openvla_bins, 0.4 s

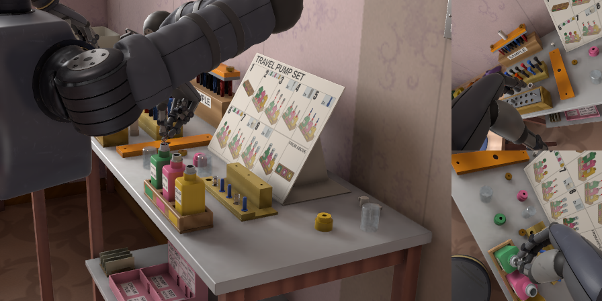R -127 -44 1413, -22 97 3, 54 10 84, 3, tips 15 38 124, 24 56 125, 6 55 125, -10 43 56, -22 41 51. L -365 -230 1609, -1 94 34, -73 22 -65, 96, tips 15 12 123, 21 -106 124, 4 -106 125, -13 -107 122, -28 -104 102. Base. Camera 1413, 1 -94 -34

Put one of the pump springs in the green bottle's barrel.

128 131 129 153 134 113 0 128 128 128 128 128 128 128 128 128 128 128 128 128 128 128 128 128 128 128 128 128 255 128 128 128 128 128 128 128 128 128 128 128 128 128 128 128 128 128 128
